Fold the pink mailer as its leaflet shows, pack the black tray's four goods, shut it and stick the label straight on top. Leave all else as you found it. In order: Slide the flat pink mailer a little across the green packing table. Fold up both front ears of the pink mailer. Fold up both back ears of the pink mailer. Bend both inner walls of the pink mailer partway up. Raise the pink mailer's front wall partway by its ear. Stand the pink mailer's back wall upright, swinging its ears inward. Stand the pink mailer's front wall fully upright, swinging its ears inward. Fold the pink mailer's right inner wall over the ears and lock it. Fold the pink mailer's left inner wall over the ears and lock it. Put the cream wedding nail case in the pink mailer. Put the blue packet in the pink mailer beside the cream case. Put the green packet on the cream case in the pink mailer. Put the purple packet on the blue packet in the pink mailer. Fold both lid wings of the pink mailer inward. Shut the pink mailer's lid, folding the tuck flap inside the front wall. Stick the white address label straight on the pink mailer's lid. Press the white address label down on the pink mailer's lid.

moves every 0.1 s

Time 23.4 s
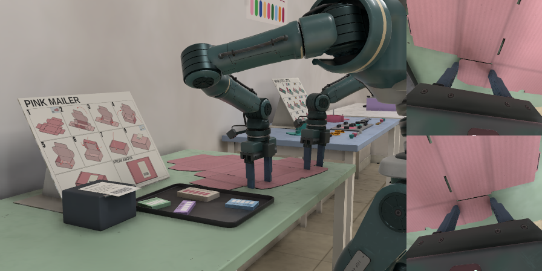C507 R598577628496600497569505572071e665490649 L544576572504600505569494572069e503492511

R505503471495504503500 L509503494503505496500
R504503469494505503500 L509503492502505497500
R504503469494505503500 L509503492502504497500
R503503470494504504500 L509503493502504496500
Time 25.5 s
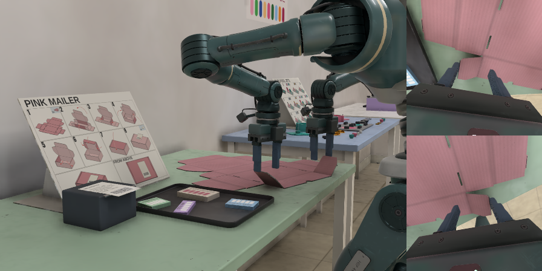C507 R600564613501600501576499565066e660487650 L549563568499600499575501566064e503486515

R485485485486499515500 L517486515514501484471
R482489482482499519475 L520489517517501480500
R481496481482500520472 L521497519518501479480
R478507479483500518500e517512497 L522508519516500481500
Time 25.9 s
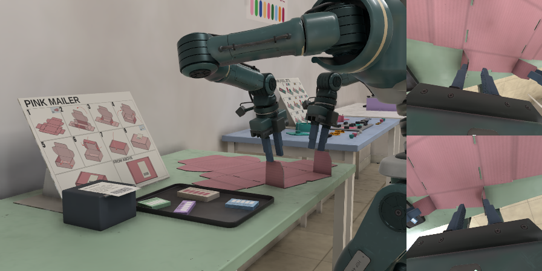C507 R594558608480597484572526564042e669487650 L555557574520596518573473563033e501486506

R478518478486500514500 L522516519513500485500
R480527480491500508500 L520525518507500491500
R479525481 L521523519e507517521
R484528486 L516528513
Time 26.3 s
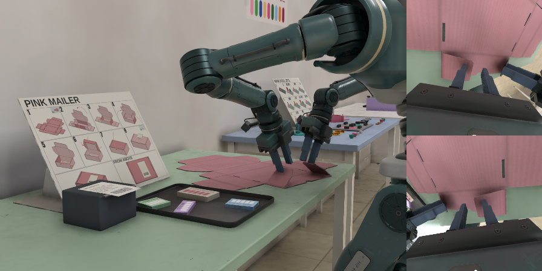C507 R584568599468590471568543560034e666495648 L565566583533590528568456559033e503495508

R489530490 L511530509
R495521495 L505521504
R500500500 L500500500500500500500
hold
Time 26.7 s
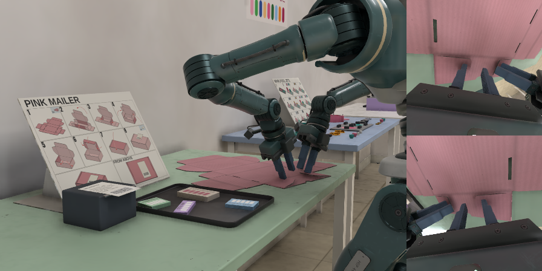C507 R582572597467590472568543560033e662499647 L566571583533590529568456559033e505498511

R501500501
hold
hold
R501488500 L500487501
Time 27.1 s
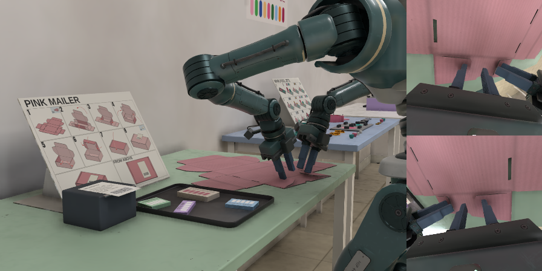C507 R582572597467590471568543560034e663499647 L566571583533590528568457559033e505498511

R501473500500500499506 L500473501500500500506
R504458502501500499500 L498460499500500501500
R509455508502500498532 L492456494498500503531
R519466523505500494500e516472506 L475466486495500506500
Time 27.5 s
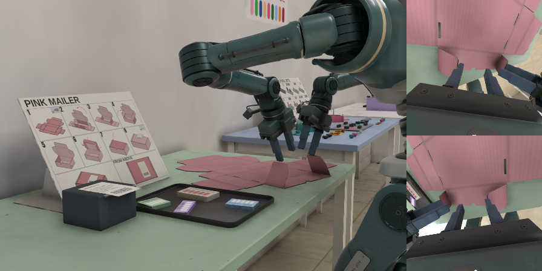C507 R585555600469591473569541560053e665491649 L564554582530591527569459560052e502491510

R524482539508500491500e518474504 L459482482492500509500
R511496549508500491500 L449498494492500509500
R493504553506500493500 L447505513493500507500e499489505
R481508554505500494500 L448508525494500506500e501494516
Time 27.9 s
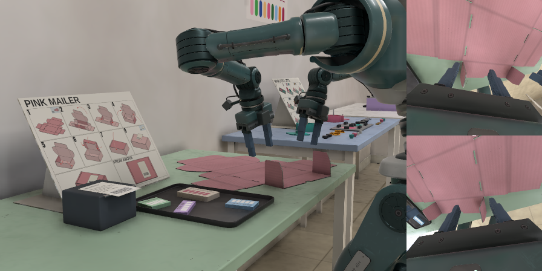C507 R589554617479596482572528563066e669484650 L546552581521596518572472563066e501484506

R477509555505500494500 L448508529495500506500e502496520
R477508553505500495500 L450509529496500506500e504500524
R477508551505500495500 L451509528496500505500e505500526
R479507548504500496500 L454508527496500505500
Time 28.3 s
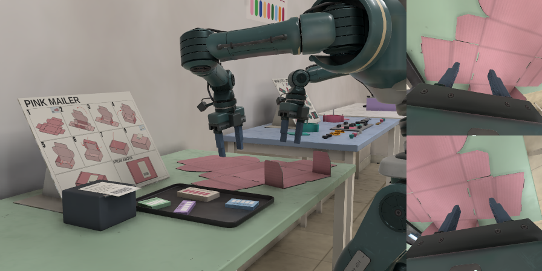C507 R579557642488599489574516565066e659483650 L523556594513599511574483565066e502483516

R481507543504500496500 L458506524497500505500
R484505537504500497500 L465505520498500504500
R487504528503500498500 L473504515498500503500
R493503516 L485503509
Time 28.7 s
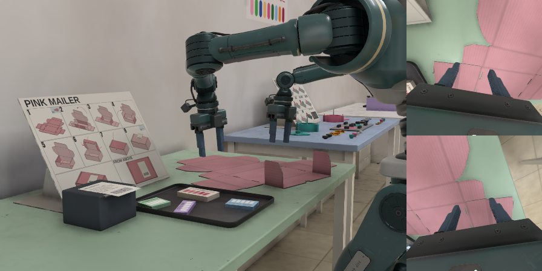C507 R573559655492599492575511566066e649485649 L510558601509599507575488565066e505485525

hold
hold
hold
hold
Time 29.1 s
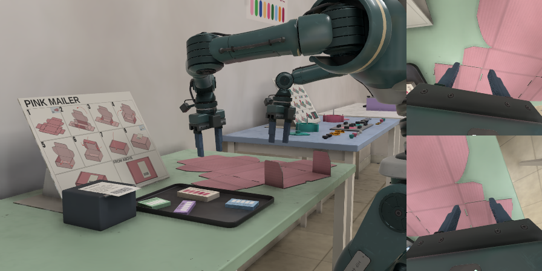C507 R573559656492599493575511566066e648485649 L509558602508599507575489565066e506485526

R500513500 L499513499
R501527499 L499526497
R501536498e493514496 L500536496500499500500
R500535499 L501535497
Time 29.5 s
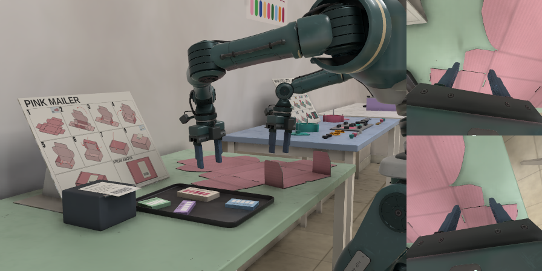C507 R573569656492599493575511566066e647489648 L509567601508599507575489566066e507489526

R499529499 L501529499
R499522499 L501521501
R496511496 L504511504e504504507
R493506493500500500500 L507506507e503499508
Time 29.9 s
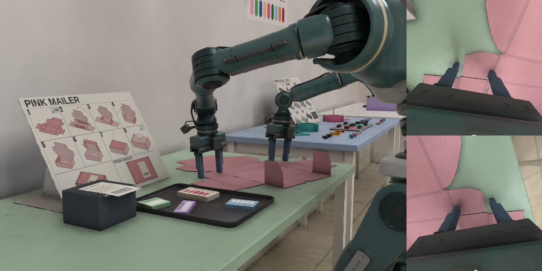C507 R573576656493600494575509566068e644493646 L509575601507600507574491566067e508493528

R489506490 L511505510e504501509
R487506487 L513505512
R489505488 L510505509
hold
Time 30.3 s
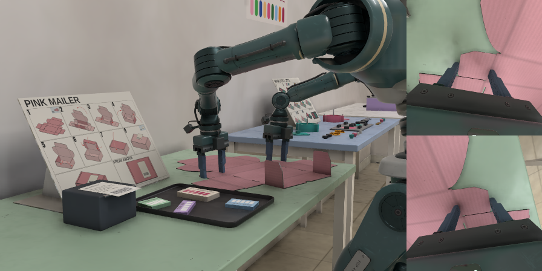C507 R571577654495600496575507566069e641493645 L511575603506600505574493567068e510493531

R494505493
L507504505
hold
R494504493
R494500493498499502500 L507499505502501498500
R493495492499499501500 L507494506501501499500
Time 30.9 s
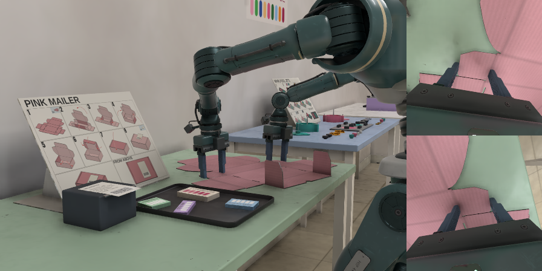C507 R571577654496600496575505566069e641493645 L511575603505600504575494566068e510493531

R493490492500500500500 L508489506499500501500
R492485492501500499500 L509485507499500502500
R492486491501499499500 L510486507499501501500
R491487490500499500500 L510487508500501500500
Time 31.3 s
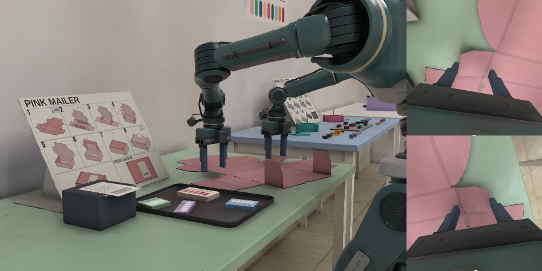C507 R570572654500600500576500565069e639490645 L512571603500600501575499566068e510490533

R490488489499499501500 L511488509
R490489489 L512489509
R489490488 L512490510
R488490488496499503481 L513491510503501496481
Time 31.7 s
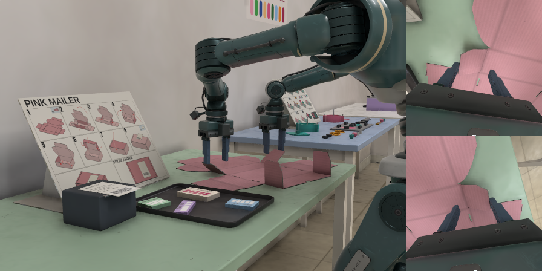C507 R568566652501600501575499566069e638488645 L514565605499600500575501566068e510487534

R486486485491499509500 L516487513508501490500
R482484481485499517469 L520484517515501483470
R478491478480499521500e522510505 L525491520519501478500e492511479
R478503478479499521500 L525502520518500478500e496519482
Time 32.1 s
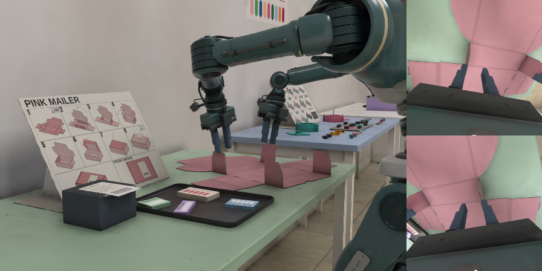C507 R562558647483598486573522565035e643487647 L520557610516597516573477564034e508487529

R477515477484500516500 L525515521514500483500e503524494
R477526477490500510500 L525526521509500489500e509525506
R477530479495500505500 L523530521505500494500e513522514
R482526484498500502500 L518526516e513516515
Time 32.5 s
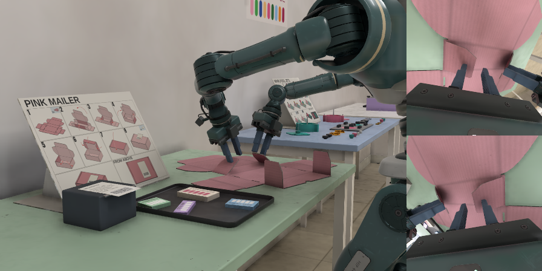C507 R552568637468590471568543559034e641496645 L530566620533590529567456560034e511496531

R490524489 L511524509
R494520495 L505520505
R498511499 L501511502
R499506499 L501505502
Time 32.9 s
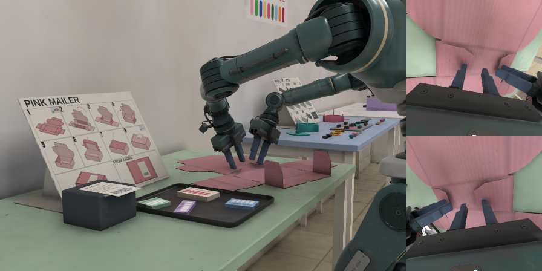C507 R550573635467590472568543560033e638500642 L532571621532590529568456559034e514500534

R499493499 L501493502
R499477499499500500506 L501477501500500500506
R502457502500500500500 L498457498500500501500
R510448508502500498532e512469513 L492448491498500502531e486470489
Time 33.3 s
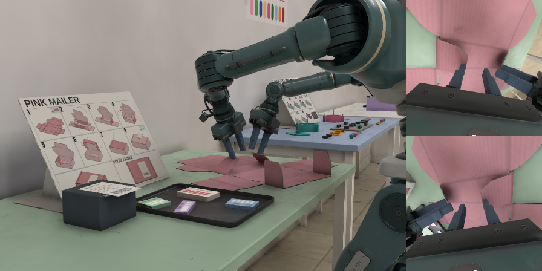C507 R550561636468590472568543560044e640496644 L532559621531591528568458560044e511495533

R526461520506500494500 L478461476495500505500e484470483
R543480529508500491500 L466480461492500509500
R556497527508500490500 L467497447491500509500
R560505518507500492500 L476505442492500508500
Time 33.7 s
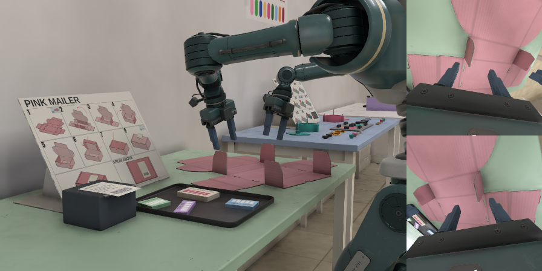C507 R569554645479596481572528563066e651486649 L520552604521596519572472564066e504485522

R562510512507500493500 L482510439493500507500
R562511510506500493500e546492503 L484511439494500507500e491491453
R559511508505500493500e542491500 L486511442494500506500
R553509508505500494500 L487509447495500505500
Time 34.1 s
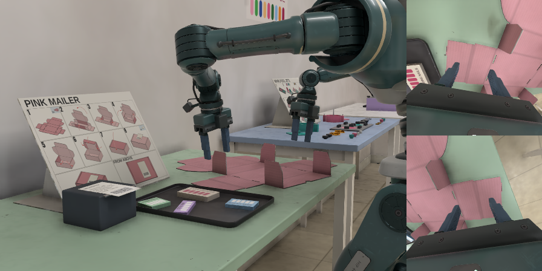C507 R591557649487598489574517565066e670483650 L514556582512599512574483565066e500482504

R543508506504500495500 L490507457496500504500
R533506504503500496500 L492506467496500503500
R519504502 L496504482
hold
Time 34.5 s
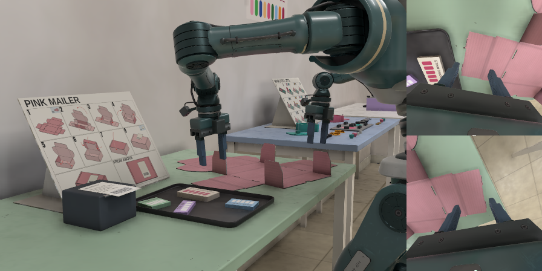C507 R605559650492599493575510565066e681482649 L511558568508599507574489566066e500482493

L500500500
R499500500
hold
hold
R499513500 L500513501
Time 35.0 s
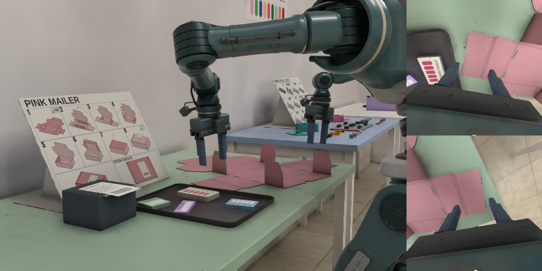C507 R605559650492599493575510565066e681482649 L511558568508599507574489566066e500482493

R499527499 L500527502500501500500
R500536498 L500536502
R500535498 L500535502
R499530498 L500530501
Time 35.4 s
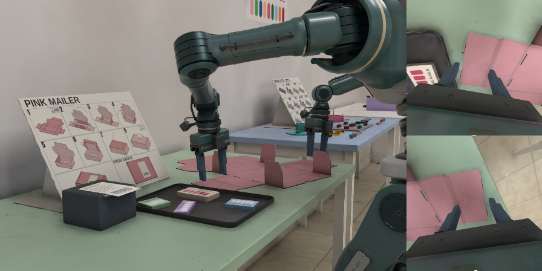C507 R605572650493599493575510566066e678488649 L511571569508599507575489565066e501487496

R498521498 L501521501
R495511496 L504511504e500501507
R492506493e491501501 L508505507e500500509
R488506489 L512505510
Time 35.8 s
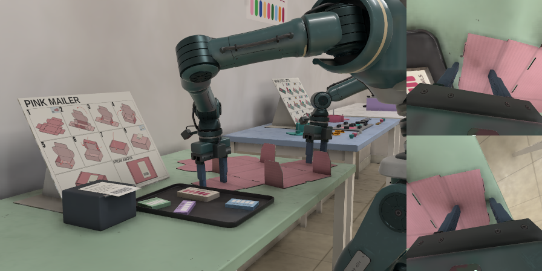C507 R605576649494600495575508565068e675489649 L511575569506600506575492566068e501489499

R485505486 L515505512
R488505488 L512504510
L510504508
R491504490496500504506
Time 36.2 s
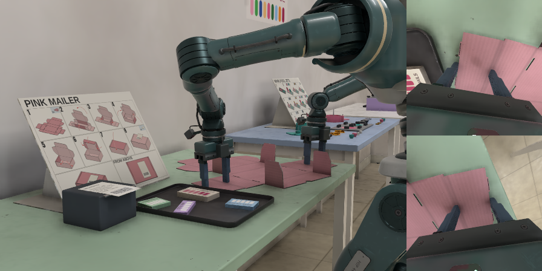C507 R603577648496600497576505565070e672489649 L513576571504600504575494566070e501489502

hold
L510504507504501496506
R491504490
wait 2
R491499490497499504500 L510498508503501497500
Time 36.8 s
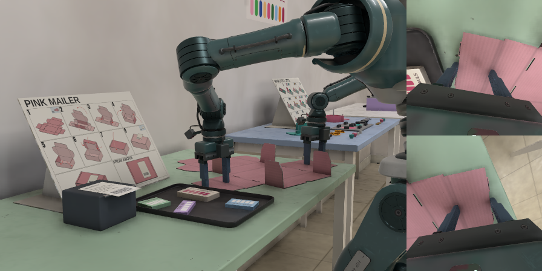C507 R603577648497600497576505565070e672489649 L513576571504600504575495566070e501489502

R491494490498499503500 L510494508502501498500
R490489490499499501500 L511489508500500499500
R489486490500499500500 L512485509499500500500
R488486489500499500500 L512485510500501500500
